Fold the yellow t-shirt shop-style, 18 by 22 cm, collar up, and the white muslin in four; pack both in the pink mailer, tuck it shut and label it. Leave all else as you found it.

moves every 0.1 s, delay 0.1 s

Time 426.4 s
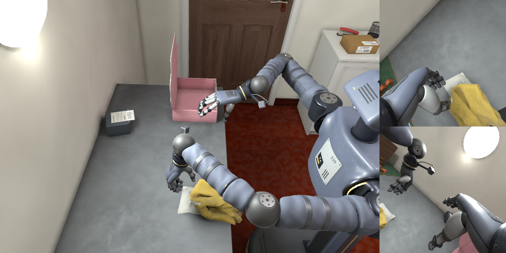C545 R522700461454588490414453482096t515488623i521604625m504606625r488607621l472604602e608686539 L496731405549587498587451496039t514480624i521426625m504426625r487425622l472424609e548678345

R490524488499506495500t500511503i500493502m500495500 L509500478503498512500l500499500
R491524487498506495500t500506501i500497500m500495500r500495500l500496502 L510501478504499513500t500502500i499499500m500499500r500499500l500499500
R493525488497505495500i500497500r500496500 L512501480504499513500
R494526489497505495500t500499500i500502500m501500500r500495500l500497502 L514502481504499513500m500499500r500499500l500499500
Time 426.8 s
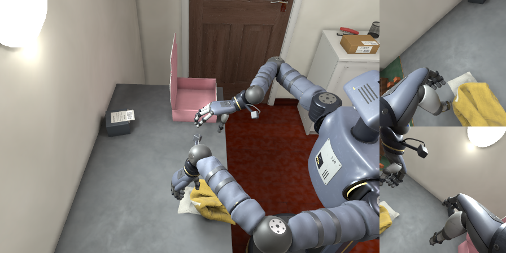C545 R519711456460591490409459490088t515496625i521598626m504601625r488601621l472600605e598689536 L500731396531595503595469496042t515481624i521425625m504425625r487424622l472422609e551677327

R495526487497505496500t500506501i500497500m500498500r500496500l500497501 L515503481504499513500
R496526486497504496500t500504500m500495500r500494500l500498501 L516505481505500513500
R497525486497503497500t500501499i500497499l500497501 L517506483505500513500
R498524486496502499500t500503499i500495499m500492500r500494500l500496502 L518506485504500513500e516504470
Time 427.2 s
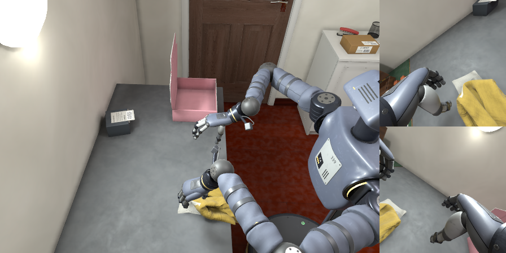C545 R517723450466593488406465498082t515500625i521595626m504598625r488594621l472595607e590694531 L506733388511599510599489496043t515482624i521425625m504424625r487423622l472422609e557678310

R501524486496501500500t499502500i500497500m500495500 L519506487504500512500e516504473
R504523486496501500500t500507500i500495500m500495500r500494500l500496501 L520508487505500512500
R508523485496501500500t500503500i500495500m500495500r500495500 L521510488505500512500
R512521485497500500500t500506500i500492500m500495500r500495500l500495500 L522512488505501511500
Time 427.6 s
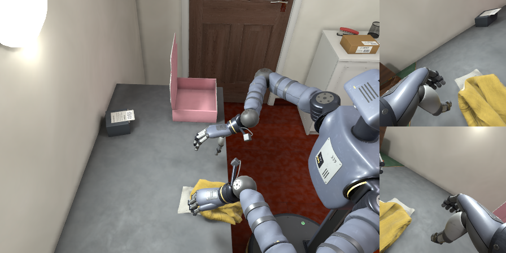C545 R518733444466592483406466502072t515504625i521590625m504591625r488588621l473589609e586700528 L513736383492598517600509496043t515482624i521425625m504424625r487423622l472422609e565681297

R516520485497499501500t500503500i500495500m500495500r500495500l500496500 L522514489504501511500
R519519485496500501500t500506500i500495500m500495500r500495500l500495500 L522514491504501511500
R522518485496500501500t500508500i500495500m500495500r500495500 L522515492504501510500
R522516486497499502500t500509500i500495500m500495500r500495500l500495500 L521516492504501509500
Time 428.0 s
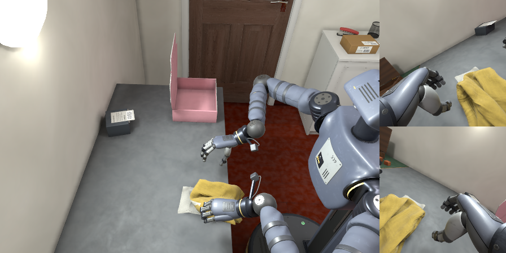C545 R525742437465591478406465504060t515509625i521583625m504584625r488582621l473583609e586707526 L523742379476594523596526496043t515482624i521425625m504424625r487423622l472422609e573689288

R522514487497499502500t500503500i500495500m500495500r500496500 L521515494504501508500e515516489
R521513488497499502500t500503500i500496500m500495500 L519514496503501507500
R513508493i500498500m500499500 L511508498502501504500
Rt500509499i500496500m500498500
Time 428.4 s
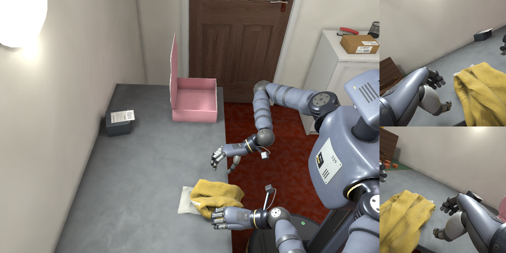C545 R534748432463589474407462504048t515515625i521577625m504578625r488577621l473579609e587714524 L531748376466590528593537496043t515482624i521425625m504424625r487423622l472422609e579697283

R500500500t500502500i500498500 L500500500
Rt500508498i500495499m500496499
Rt500496500i500502500m499500500r500501500l500501500 L501500500500500501500t500501500i500498500m500499500r500499500l500498500
R503503501500500505500i500503500m500501500 L503503500500500505500
